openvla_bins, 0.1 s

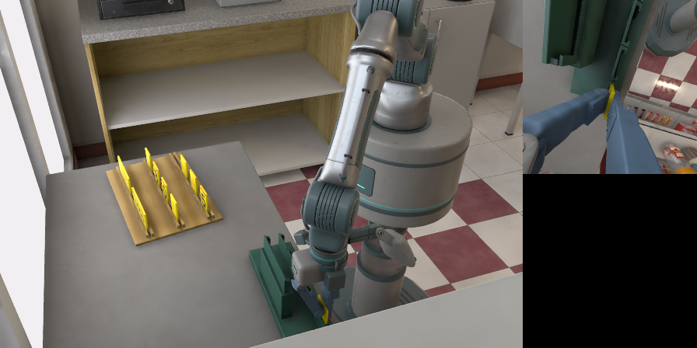R 117 255 994, 2 81 58, 96 -18 23, 3. Camera 862, -1 -81 -58

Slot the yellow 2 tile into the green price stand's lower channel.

129 130 129 128 128 128 0
